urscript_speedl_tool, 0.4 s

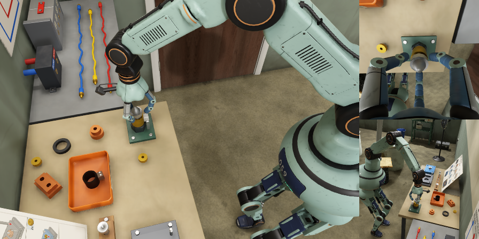R -140 696 574, 0 100 0, 31 0 95, 49, tips 0 -33 146, 28 16 146, -28 16 146. Base. Camera 794, 0 79 61, 100 0 0

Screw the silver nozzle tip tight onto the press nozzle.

speedl(in_tool([0.000, 0.000, 0.002, 0.00, 0.00, -2.20]), a=5)
rq_move(167)
set_thumb([0.000, 0.003, 0.000])
set_index([-0.002, -0.003, 0.000])
set_middle([0.000, 0.000, 0.000])
set_base([0.000, 0.000, 0.000])
